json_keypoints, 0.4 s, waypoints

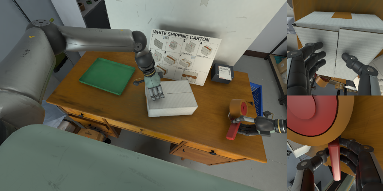R 478 -402 50, 15 66 -73, -28 -68 -67, 16, tips 0 -18 144, 23 16 146, 0 16 146, -23 16 146. L 518 44 125, -3 -35 -93, 94 30 -14, 36, tips 0 24 143, 23 -35 147, 0 -29 146, -23 -29 146. Base. Head 15 57. Camera 121 16 702, 52 14 -84, 26 -96 0
{"right": {"points": [459.6, -481.2, 138.4, 483.2, -389.7, 62.3, 473.1, -414.1, 38.2], "thumb": [0.0, -17.7, 144.5], "index": [23.0, 15.9, 146.3], "middle": [0.0, 15.8, 146.3], "ring": [-23.0, 15.6, 146.2]}, "left": {"points": [520.9, 86.8, 237.5, 544.0, 52.6, 121.4, 491.6, 35.8, 129.2], "thumb": [0.0, 24.3, 143.1], "index": [23.0, -35.1, 146.6], "middle": [0.0, -29.0, 146.1], "ring": [-23.0, -29.1, 146.1]}, "base": [0.0, 0.0, 0.000], "head": [0.268, 0.999]}

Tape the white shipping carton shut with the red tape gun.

{"right": {"points": [423.4, -489.0, 134.7, 481.8, -393.4, 90.3, 474.7, -400.0, 71.8], "thumb": [0.0, 11.6, 128.6], "index": [23.0, -0.3, 139.8], "middle": [0.0, -0.4, 139.6], "ring": [-23.0, -1.4, 139.3]}, "left": {"points": [521.2, 87.7, 232.0, 547.7, 54.6, 115.5, 489.0, 35.7, 124.2], "thumb": [0.0, 30.9, 144.9], "index": [23.0, -33.1, 146.9], "middle": [0.0, -28.4, 146.0], "ring": [-23.0, -28.5, 146.0]}, "base": [-0.1, 0.0, 0.000], "head": [0.266, 0.998]}
